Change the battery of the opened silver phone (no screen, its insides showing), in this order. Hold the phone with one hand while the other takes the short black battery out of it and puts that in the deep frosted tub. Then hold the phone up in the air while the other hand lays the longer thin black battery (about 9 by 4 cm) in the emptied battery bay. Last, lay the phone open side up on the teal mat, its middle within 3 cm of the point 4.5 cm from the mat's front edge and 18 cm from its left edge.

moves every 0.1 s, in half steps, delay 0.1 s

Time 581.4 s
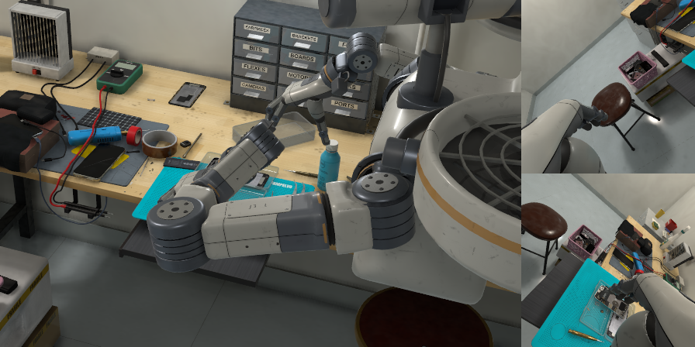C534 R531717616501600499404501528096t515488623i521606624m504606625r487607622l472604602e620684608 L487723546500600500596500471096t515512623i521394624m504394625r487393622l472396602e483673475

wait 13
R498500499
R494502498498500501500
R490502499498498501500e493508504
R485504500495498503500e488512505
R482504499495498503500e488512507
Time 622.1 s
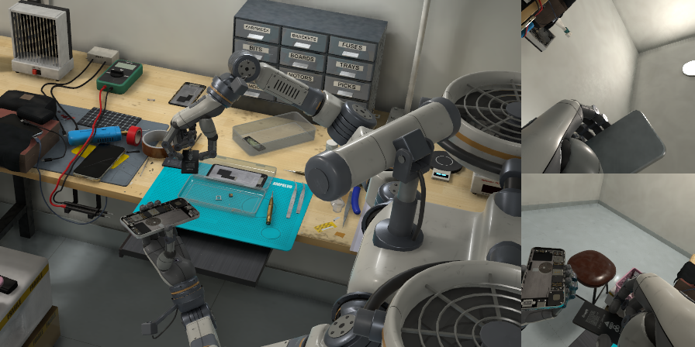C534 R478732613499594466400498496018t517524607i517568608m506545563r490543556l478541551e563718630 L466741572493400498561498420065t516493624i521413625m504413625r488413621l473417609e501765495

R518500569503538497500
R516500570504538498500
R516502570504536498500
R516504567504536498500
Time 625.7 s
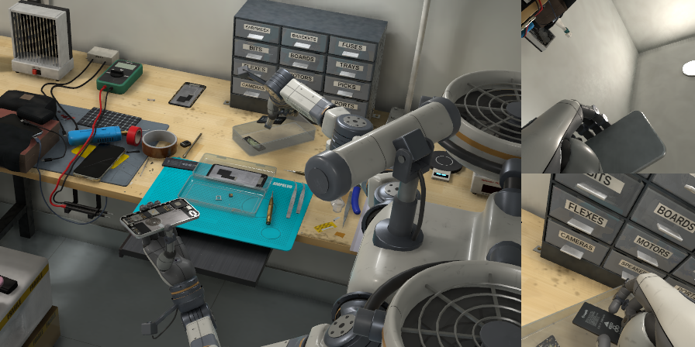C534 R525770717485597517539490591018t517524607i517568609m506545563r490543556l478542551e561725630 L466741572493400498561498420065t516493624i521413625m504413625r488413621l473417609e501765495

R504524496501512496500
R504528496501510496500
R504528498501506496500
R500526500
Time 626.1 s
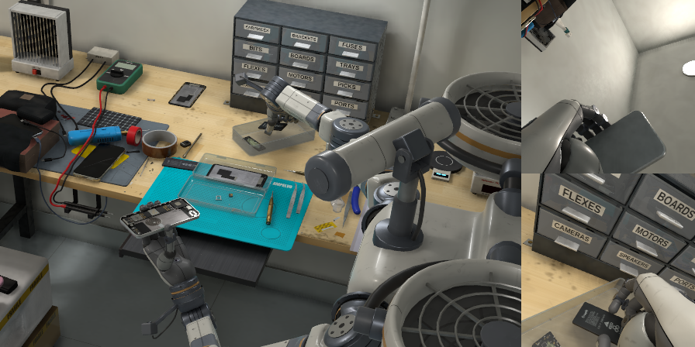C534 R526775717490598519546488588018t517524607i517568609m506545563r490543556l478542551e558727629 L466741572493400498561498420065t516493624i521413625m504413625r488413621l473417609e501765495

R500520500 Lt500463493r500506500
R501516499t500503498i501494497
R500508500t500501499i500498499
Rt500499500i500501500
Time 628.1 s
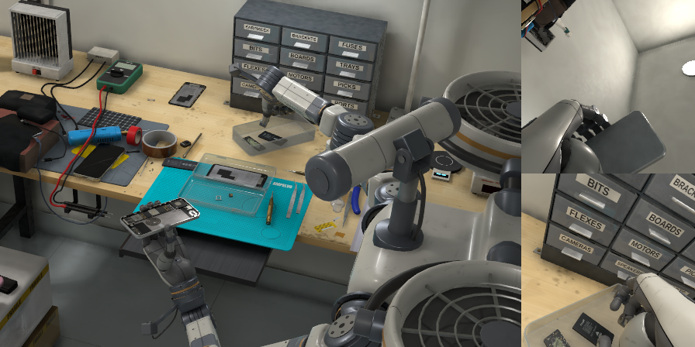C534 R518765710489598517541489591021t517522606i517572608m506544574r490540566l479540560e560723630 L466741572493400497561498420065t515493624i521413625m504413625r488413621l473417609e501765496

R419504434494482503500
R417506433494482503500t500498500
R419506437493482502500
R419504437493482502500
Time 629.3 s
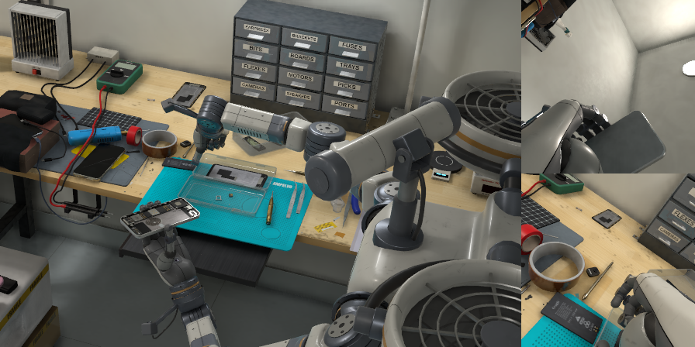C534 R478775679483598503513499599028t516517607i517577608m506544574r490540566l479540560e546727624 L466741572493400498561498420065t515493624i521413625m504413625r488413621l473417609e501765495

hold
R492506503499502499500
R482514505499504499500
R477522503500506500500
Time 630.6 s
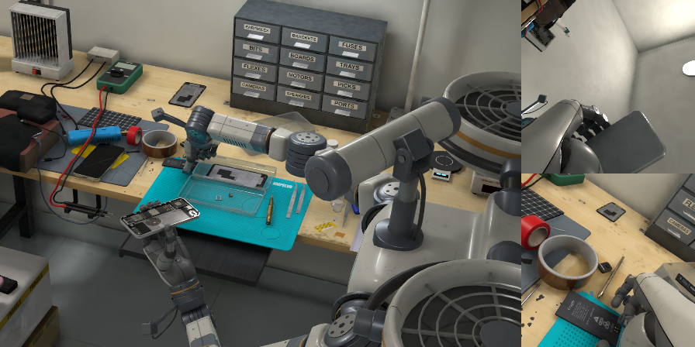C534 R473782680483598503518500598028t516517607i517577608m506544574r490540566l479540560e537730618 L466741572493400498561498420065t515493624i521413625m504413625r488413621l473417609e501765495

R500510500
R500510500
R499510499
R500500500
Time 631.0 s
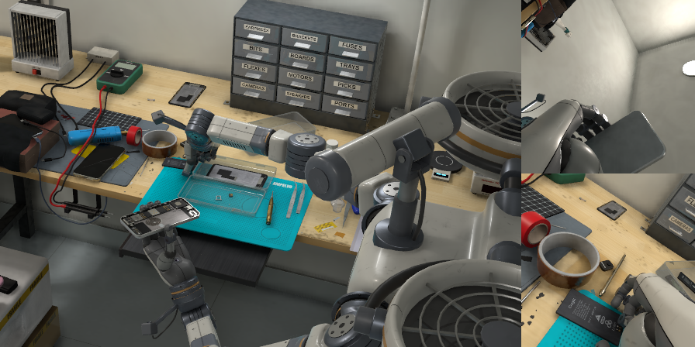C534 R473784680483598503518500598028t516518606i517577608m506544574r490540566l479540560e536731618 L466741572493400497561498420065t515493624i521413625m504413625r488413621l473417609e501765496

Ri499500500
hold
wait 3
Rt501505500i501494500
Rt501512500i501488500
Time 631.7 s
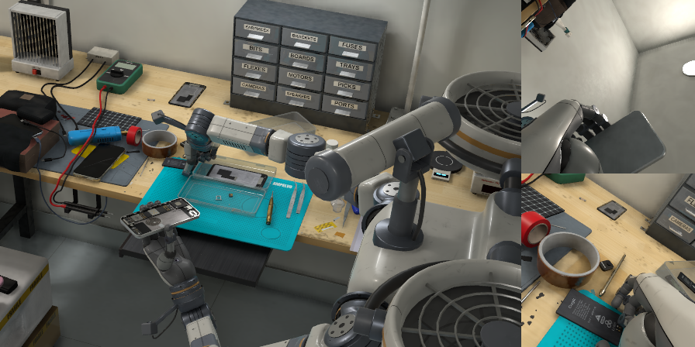C534 R473784680483598503518500598026t516518606i516575608m506544574r490540566l479540560e536731618 L466741572493400497561498420065t515493624i521413625m504413625r488413621l473417609e501765496

Ri501488500
Rt500506500i501491500
Rt500501498i501495497m500500499r500500499l500500499
Rt500507496i502490494m500500497r500500497l500500497
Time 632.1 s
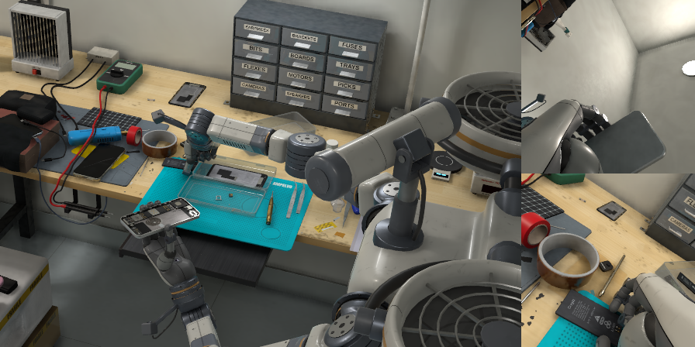C534 R473783680483598503518500598020t517522608i517570609m506544574r490540566l479540559e536730618 L466741572493400497561498420065t515493624i521413625m504413625r488413621l473417609e501765496

Rt501513494i503487492
Ri502487494m500500497r500500497
Rt501515495i503484494m500500497r500500497l500500498
Rm500500497l501500498
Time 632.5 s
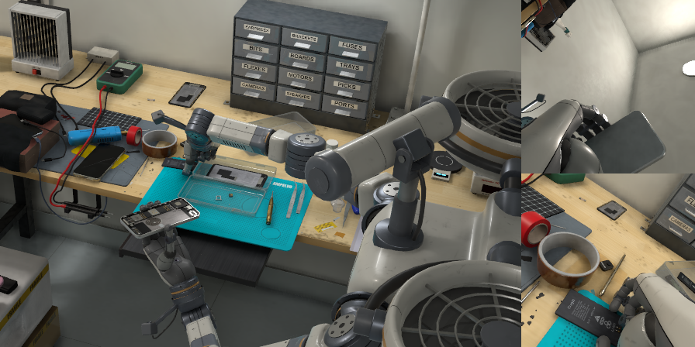C534 R473784680483598503518500598020t517522607i517570608m506544570r490540562l479540556e536731618 L466741572493400497561498420065t515493624i521413625m504413625r488413621l473417609e501765496

Rm500500497r500500497l501501498
Rm500500497r500500497l500501498
R499496499
R499490499m500500497r500501497l500500498
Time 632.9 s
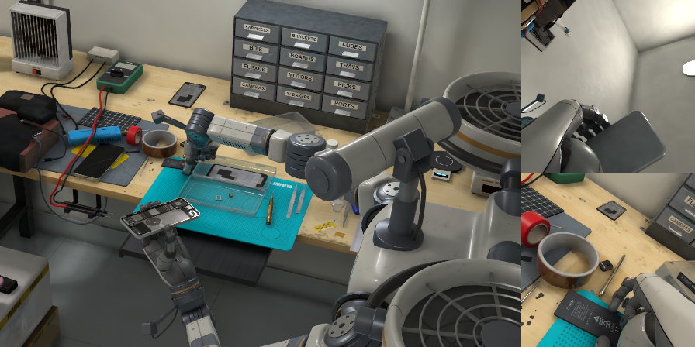C534 R473783679483598503518500598020t517522607i518569609m506544566r490540559l479541554e536730618 L466741572493400498561498420065t515493624i521413625m504413625r488413621l473417609e501765496

R500482500
R501474501m500501497l500501498
R501458501
R501442499r499501499
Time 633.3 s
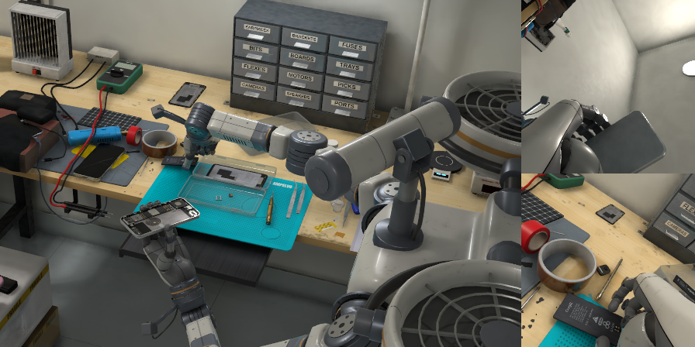C534 R473778680483599503518500598020t517521608i518569609m506545563r491541557l478541551e537728619 L466741572493400498561498420065t515493624i521413625m504413625r488413621l473417609e501765496

R500422489500496503500
R499416475499490504500
R501424452497482509500r500502499
R501438432496476510500
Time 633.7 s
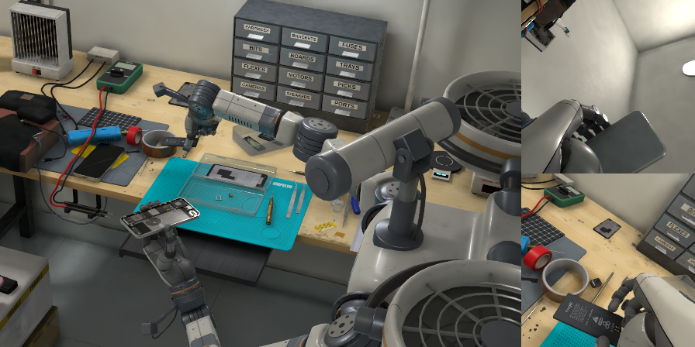C534 R473761674479598501511501599020t517521608i518569609m506545563r490542556l478542551e544723624 L466741572493400497561498420065t515493624i521413625m504413625r488413621l473417609e501765496

R502452419496472513500e560492529
R499458411495468514500e557492521
R502460408495466514500e551496518
R502462408495466514500e541494512
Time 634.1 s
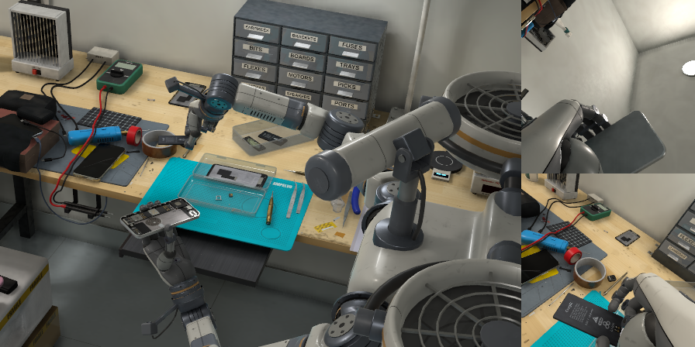C534 R473750655470595493487504599020t517521608i518569609m506545563r490543555l478542551e557721629 L466741572493400497561498420065t515493624i521413625m504413625r488413621l473417609e501765496

R499462408493466513500
R497462407492466514500
R497462407493466516500
R499462405493466516500
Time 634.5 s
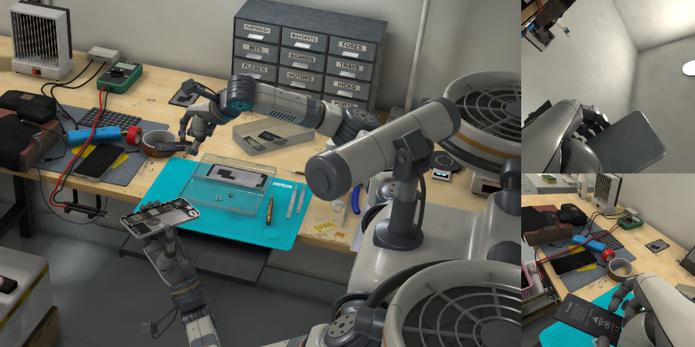C534 R472742634463591481463505593020t517521608i518569609m506545563r490543555l478542551e563721630 L466741572493400497561498420065t515493624i521413625m504413625r488413621l473417609e501765496

R502466405495468514500
R504472405495472511500
R509482401497478509500
R513490399497484506500
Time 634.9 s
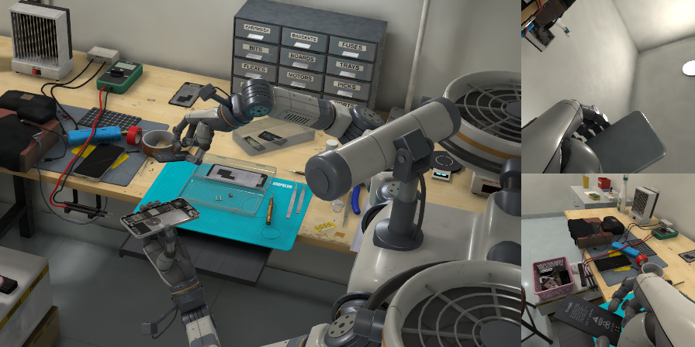C534 R473735612460587470444503583020t517521608i518569609m506545563r490543555l478542551e565720630 L466741572493400497561498420065t515493624i521413625m504413625r488413621l473417609e501765495

R519498405497490503500
R520504409497494503500e482494496
R518508426t502516494i501485493e482492496
R515508443500500500500
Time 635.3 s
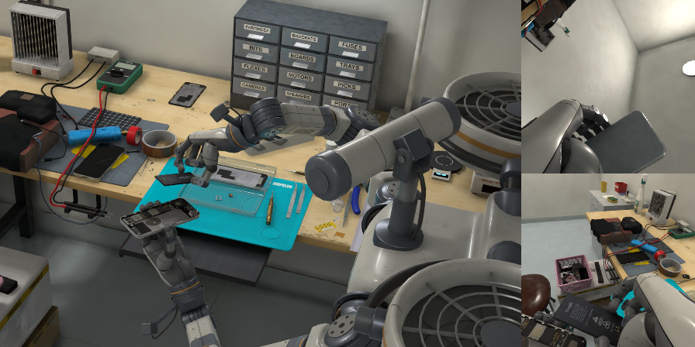C534 R477736593459585467440503580020t518521608i518569609m506545563r490543555l478542551e561719630 L466741572493400497561498420065t515493624i521413625m504413625r488413621l473417609e501765496

R509504467
hold
R499500499
hold
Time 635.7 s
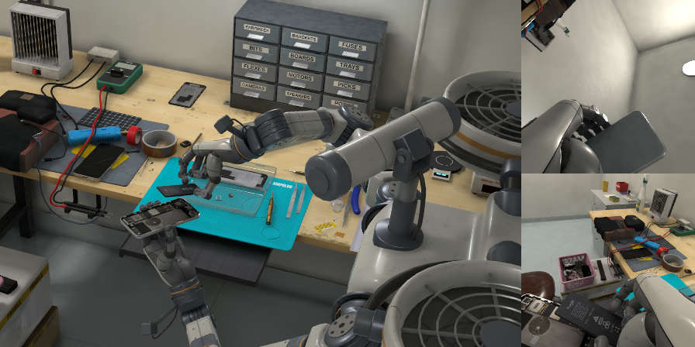C534 R478736588460585467440503580020t519521608i517569608m506545563r490543555l478542551e558719629 L466741572493400498561498420065t515493624i521413625m504413625r488413621l473417609e501765496

hold
R495502490503498497500
R488504475505494494500 Lt502463493
R482504461508492491500
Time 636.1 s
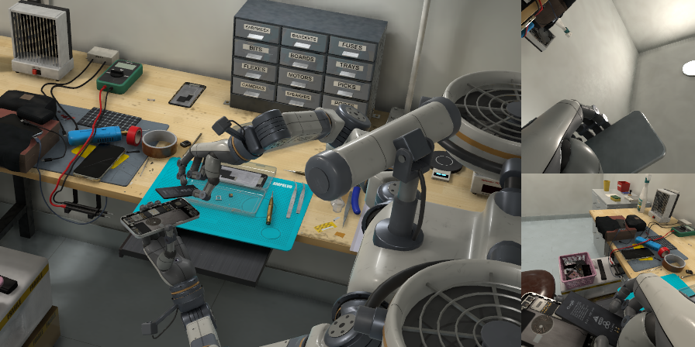C534 R477737586462587468438502579020t519521608i517569608m506545563r490543555l478542551e555719628 L466741572493400498561498420065t515493624i521413625m504413625r488413621l473417609e501765496

R480506454511492488500
R479508458511494491500t499516493
R479512464507496496500
R484514474503498497500
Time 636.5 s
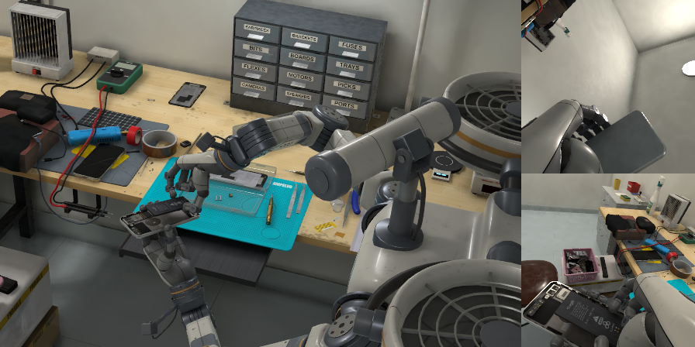C534 R473739577469591473435501576020t518522608i517569609m506545563r490543555l478542551e543717623 L466741572493400497561498420065t516493625i521413625m504413625r488413621l473417609e501765496

R487514482
R493508490
hold
hold
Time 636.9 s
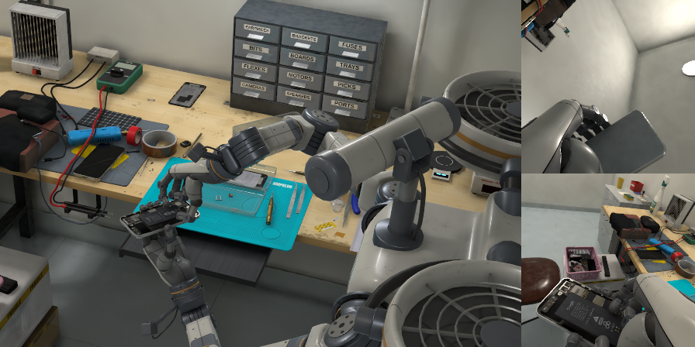C534 R471741574470592473435501576020t518522608i517569609m506545563r490543555l478542551e540718621 L466741572493400497561498420065t516493625i521413625m504413625r488413621l473417609e501765496

R501498499504500496500
R501498496507500493500 Lt500463493r500505500
R500502497507502493500
R500506500504502496500
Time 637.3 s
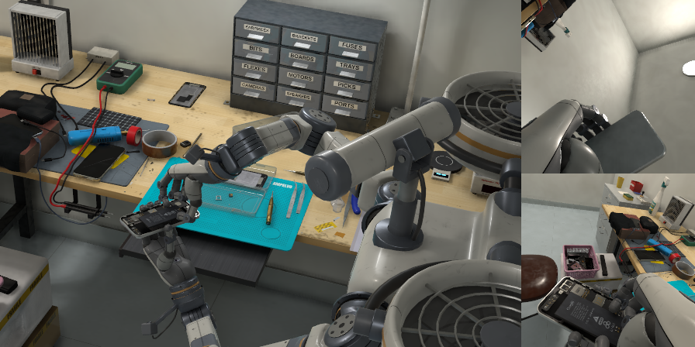C534 R471741574474594476435501576020t518522608i517569609m506545563r490543555l478542551e538717619 L466741572493400497561498420065t516493625i521413625m504413625r487413621l473417609e501765496

hold
R500502497t499512496i502488495
Rt500504499i501496499
Rt500499500i500501500
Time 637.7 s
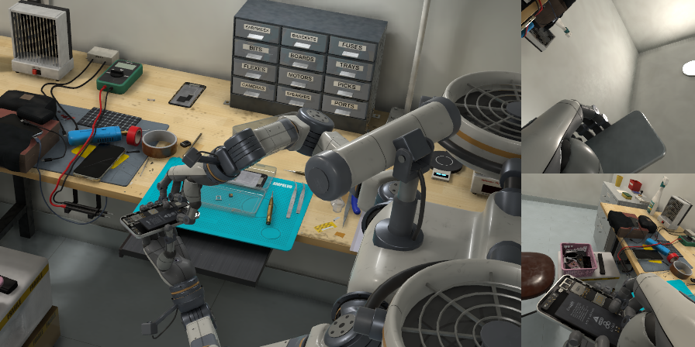C534 R471742574474594477435501576020t518522608i517569609m506545563r490543555l478542551e537717619 L466741572493400497561498420065t516493624i521413625m504413625r487413621l473417609e501765496

Rt500496500i500503500
Rt499495500i499505499
Rt499498499i499505499m500499503r500498502l500499502
Rt499501499m500499507r500499504l501497503
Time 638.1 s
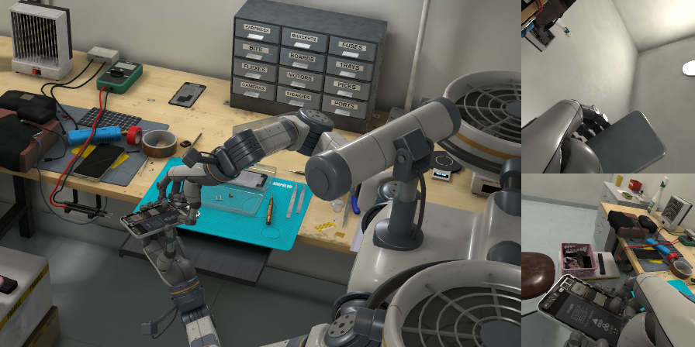C534 R471742574474594477435501576027t517517607i516574608m506544563r490543556l478541551e537717619 L466741572493400498561498420065t516493624i521413625m504413625r487413621l473417609e501765496

Rm500498507r500498507l501498505
Rm500500506l500499503
Ri500499500m500500505r500499503l500500502
Rr500500502l500500502
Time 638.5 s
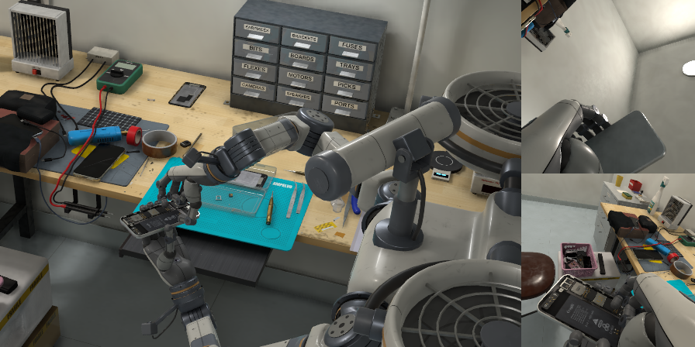C534 R471742574474594477435501576025t517519607i516575608m506543572r490541562l478539556e537717619 L466741572493400498561498420065t516493624i521413625m504413625r487413621l473417609e501765496

Rr500500502
Rr500500502
R501496501r500500502l500500502
R501478501500498500500
R503460500500494500500
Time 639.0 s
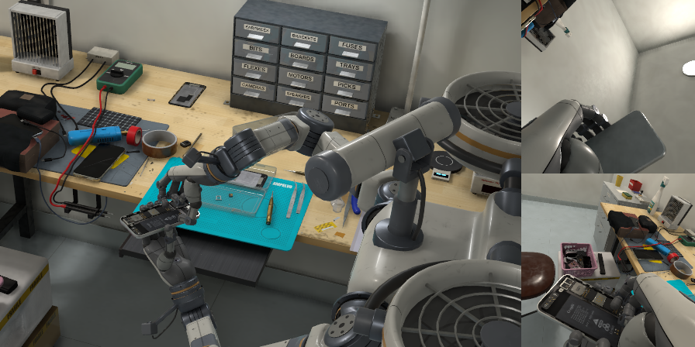C534 R471741574475594477435501576024t517519607i516574608m506543574r490541565l478539559e537716619 L466741572493400498561498420065t516493624i521413625m504413625r487413621l473417609e501765496

R506458497503484500500l501500501e510476504
R510466495503474500500
R511480494503468500500 L504500498500506500500
R511490491503464500500 L507500498500514500500
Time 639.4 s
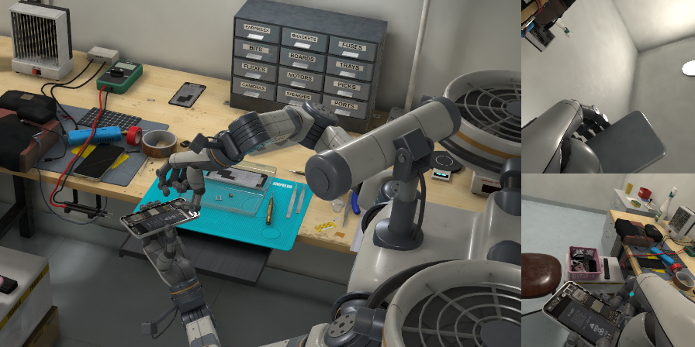C534 R473733573478594475425500566024t517519607i516574608m506543574r490541566l479539560e540713621 L466741572493400497560498420065t516493624i521413625m504413625r487413621l473417609e501765495

R510494490503464500500 L511498497501522499500
R511496491503464500500 L514498497501526499500
R511496491503464500500 L514498494501530499500
R510494490503464500500 L515498495501534499500
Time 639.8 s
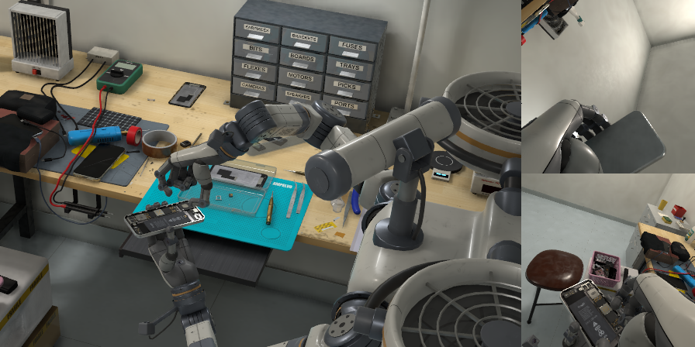C534 R476731571485595472410499543024t517519607i516574608m506543574r490541566l479539560e544715623 L468741572492400498546498411065t516493624i521413625m504413625r487413621l473417609e498764491

R510494490503464500500 L517498494501534499500
R511496491503462500500 L517500494500534500500
R512494490503462500500 L517498494500534500500
R510494490504464498500 L515498495501532499500
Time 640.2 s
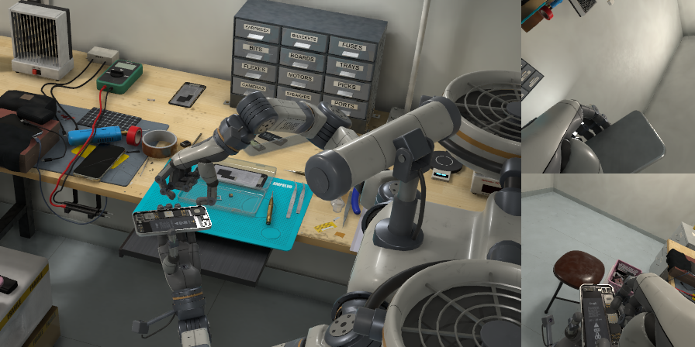C534 R478730569493595471401498516024t517519607i516574608m506543574r490541566l479539560e547716625 L472741570491400500521498402065t516493624i521413625m504413625r487413621l473417609e495761486

R510496490504464498500 L515498495501532499500
R511496488503464500500 L517498494501534499500
R512494490503464500500 L517498494501534499500
R511494491503464500500 L517498494501532499500
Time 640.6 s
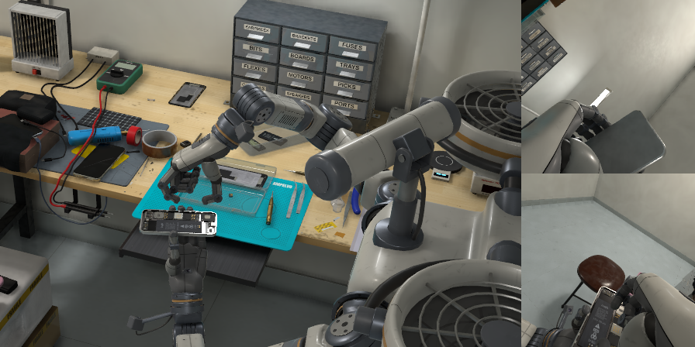C534 R481729566501596472401498489024t517519607i516574608m506543574r490541566l479539560e546717624 L475741569490401501496499400065t516493624i521413625m504413625r487413621l473417609e493758485

R510496490503462500500 L517498494501532499500
R511496488503464500500e493498496 L515498495501534499500
R511494488503464500500 L515498495501534499500
R511494488504464501500 L518500495500534500500
